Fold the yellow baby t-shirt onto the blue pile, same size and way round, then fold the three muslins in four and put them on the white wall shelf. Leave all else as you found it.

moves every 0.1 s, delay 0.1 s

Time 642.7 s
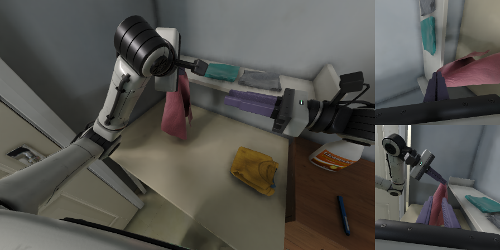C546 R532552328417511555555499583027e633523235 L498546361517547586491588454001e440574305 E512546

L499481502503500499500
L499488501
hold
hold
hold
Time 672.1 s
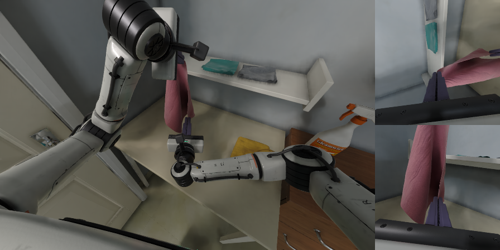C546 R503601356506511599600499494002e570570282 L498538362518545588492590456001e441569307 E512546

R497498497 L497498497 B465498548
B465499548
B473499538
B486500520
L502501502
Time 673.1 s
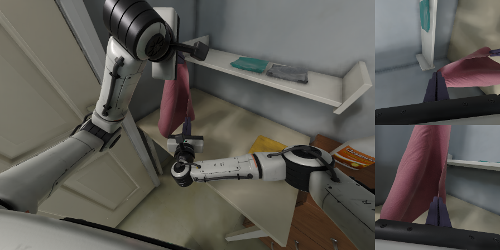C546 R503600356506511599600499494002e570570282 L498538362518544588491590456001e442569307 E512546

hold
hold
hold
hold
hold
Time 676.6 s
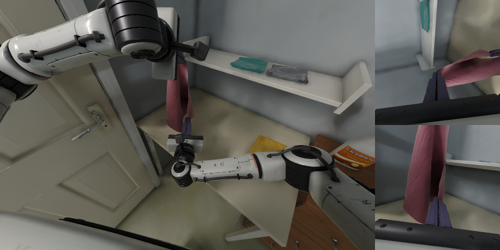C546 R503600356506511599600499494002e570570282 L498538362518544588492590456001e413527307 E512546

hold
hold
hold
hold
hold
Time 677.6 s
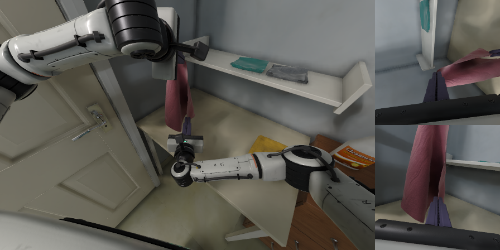C546 R503600356506511599600499494002e570570282 L498538362518544588492590456001e413527307 E512546

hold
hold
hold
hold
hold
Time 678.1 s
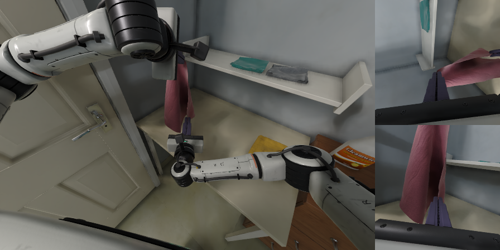C546 R503600356506511599600499494002e570570282 L498538362518544588492590456001e413527307 E512546

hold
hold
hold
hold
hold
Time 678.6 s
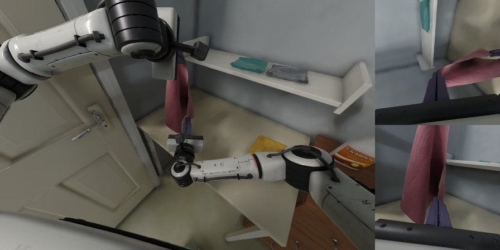C546 R503600356506511599600499494002e570570282 L498538362518544588492590456001e413527307 E512546

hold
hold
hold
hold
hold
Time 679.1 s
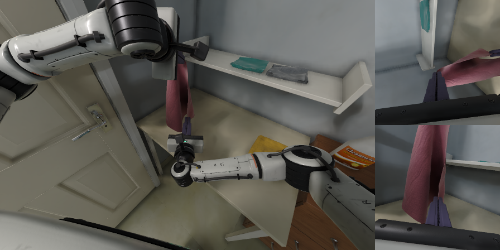C546 R503600356506511599600499494002e570570282 L498538362518544588492590456001e413527307 E512546

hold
R501500499
R507498496499500497500 L500500499499501500500
R514495492497500493500 L500500498498503500500
R517494491496500492500 L500500498497504499500
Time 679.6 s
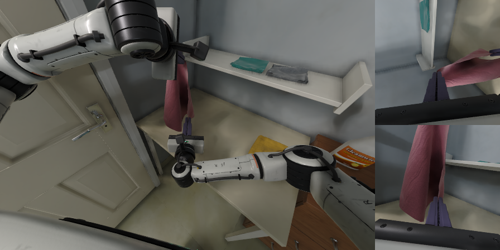C546 R505600355506511599600497494002e572569282 L498538362518545587491589456001e413527307 E512546

R516494491497500492500 L500500499497503499500
R516495491497500492500e513488502 L500501499497503499500
R517494491496500491500 L500501498497504499500
R516493490496500490500 L499500498497504500500
R516493490496501490500 L499500498497504500500
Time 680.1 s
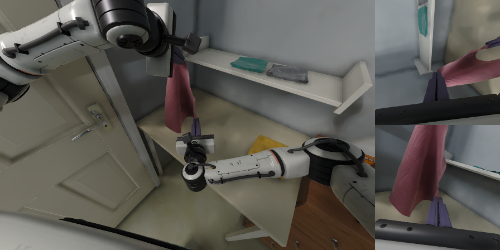C546 R514596350508517598598481496002e581563283 L498538361525550583489587452001e409527306 E512546

R517494491495500490500 L500501498496504499500
R516493491494499490500 L500502498496504499500
R515493491493499490500e512483500 L500503498496504500500
R515493491493499489500e513481500 L499504498496504500500
R515493490492498489500e512481499 L499504498495504499500
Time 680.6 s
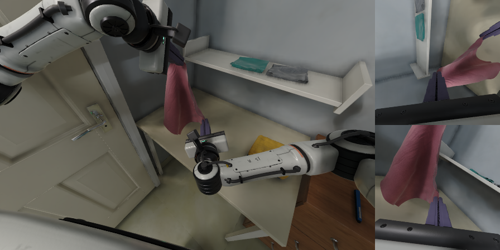C546 R523593344511526596593462500002e588556282 L498539360531555577485583446001e406528304 E512546

R515493490492498489500e511480499 L499505498495504499500
R515492491492498488500e512482498 L499506498495504500500
R515492491491498488500e509480498 L499507498495505500500
R514492490491498488500e508480498 L499507498495505500500
R513491490491497487500 L499507497495505499500
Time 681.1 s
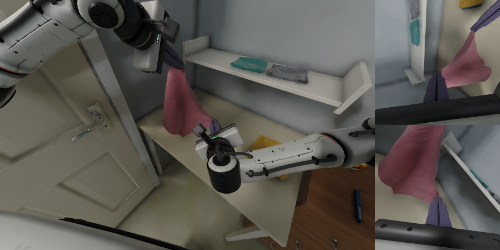C546 R531588338513538592582444511002e595544281 L497542359538562569481578440001e403529302 E512546

R513490491491497487500 L499507496494505499500
R513490491490497489500 L499508496494504500500
R512489490489496491500 L499508497495504500500
R511488490488495492500 L499507496495504499500
R509487491488495492500 L498507496494504499500
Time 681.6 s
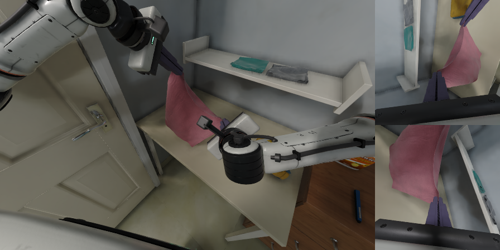C546 R538583333517551584566431529002e601534278 L497547357544568558476572434001e400532301 E512546

R509486492489495493500 L498508496494504500500
R509486492489495494500 L499508496495504500500
R509486492489496494500 L499508495495504499500
R507486492490496494500 L498508495495504499500e496501497
R506487493491496494500 L497508496495504500500e496499497
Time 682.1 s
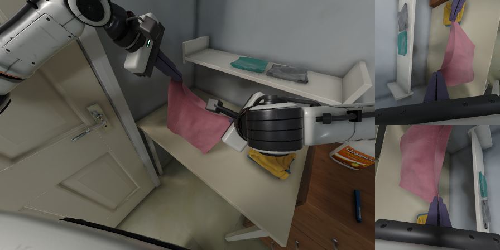C546 R543575328517566573553432550002e606524273 L496551354549573547472565429001e398534300 E512546

R506488493491496495500 L498508495495504500500e497502498
R506489493490496496500 L498508494495503500500
R505489493491496497500 L497508494495503500500
R504489493491497498500 L496508493495503500500
R503490492491497499500 L496508492495503500500
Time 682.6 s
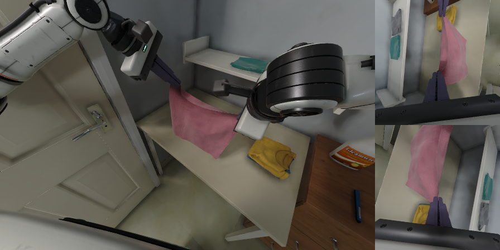C546 R547569324518577561543438565002e609517270 L494556352553577537467558426001e396535299 E512546

R503490492491498500500e502492495 L497508491495503501500
R503490492492498500500e501491495 L497508491495503501500
R502491493492497499500 L497508492495503501500
R501495496 L498505495
L499502498499501500500
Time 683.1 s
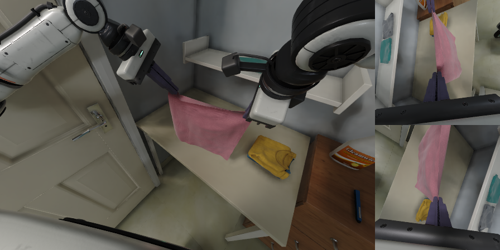C546 R548563320516585550539448576002e610513267 L493559347554580527463551423001e395537298 E512546

R500500500
hold
hold
hold
hold
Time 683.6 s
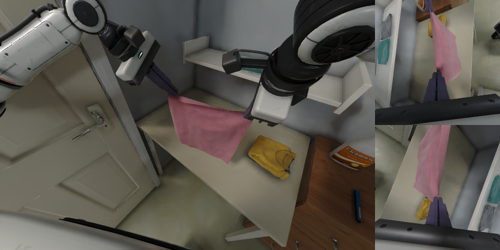C546 R548563319516586548538450578002e609513267 L492560346554580525462550422001e395537298 E512546

hold
E494500
E478500
E465500
E465500
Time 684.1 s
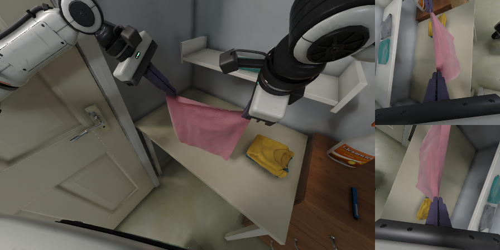C546 R545563320515586549536450579002e608513270 L489560346553580527464550421001e393537294 E510546

hold
hold
hold
hold
hold
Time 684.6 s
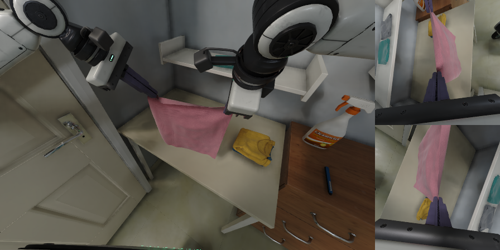C546 R534563325509586550526450582002e602513283 L475560343550580533474550417001e386537281 E503546

hold
hold
hold
hold
hold
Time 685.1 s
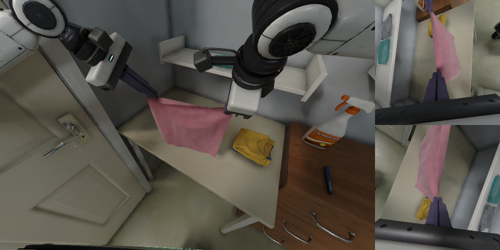C546 R534563325509586550526450582002e602513283 L475560343550580533474550417001e386537280 E503546

hold
hold
hold
hold
hold
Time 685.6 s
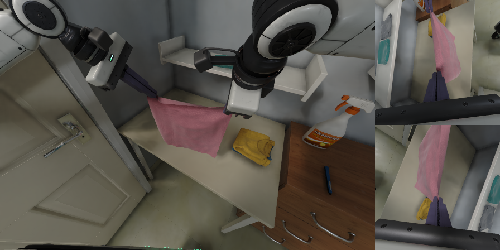C546 R534563325509586550526450582002e602513283 L475560343550580533474550417001e386537280 E503546

hold
hold
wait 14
R500501499 L500501499
R498506494499500500500 L499506495
R496511490498500501500 L497512490499500500500
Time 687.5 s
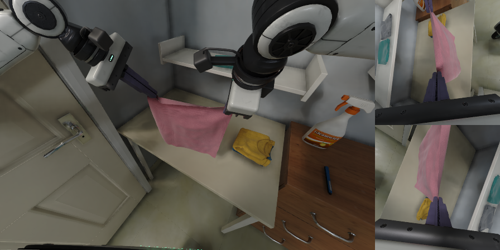C546 R534563325509586550526450582002e602513283 L475560343550580533474550417001e386537280 E503546

R496513489 L497514489498500501500
R497514491498500500500 L498514491
R497514494 L499514494498500501500
R498513496498500501500 L499513496
R499512498 L500513498
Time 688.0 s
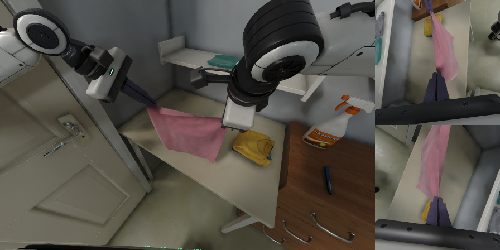C546 R532570320508588548526452584002e601516284 L473568338549582531474548416001e383540277 E503546

R501511502500500500500 L501512502500500499500
R503511509502500499500 L502511510501501498500
R505511516 L504511516502501498500
R506511520502500500500 L506510520502501498500
R507511522503500499500 L507510522502501497500
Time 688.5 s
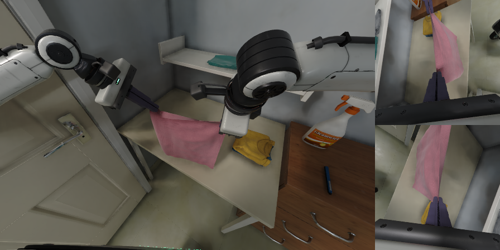C546 R533576323508587548526451583002e603520285 L475574342551580531474549417001e383543277 E503546

R507511522504499499500 L507510522503501497500e506505506
R506510521504499499500 L506511521503501497500
R506511520504500499500 L506511521503501497500
R507512521504500499500e501505500 L506512521503501497500
R507513521504500499500 L506513521503501497500
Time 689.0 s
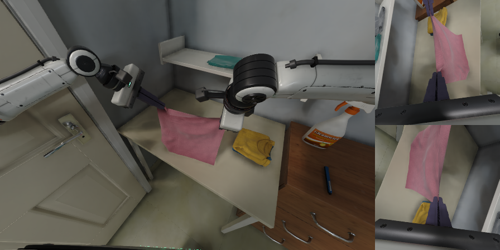C546 R537583335510584554525446580002e604525285 L478581354556576533474554420001e387547281 E503546

R506514520504500499500 L506514520503501497500
R506515519503500499500 L506515519503501497500
R506515518503500499500 L506515519503501497500
R506516517503500499500 L505516518503501497500
R505515517503499499500 L505516517503501497500
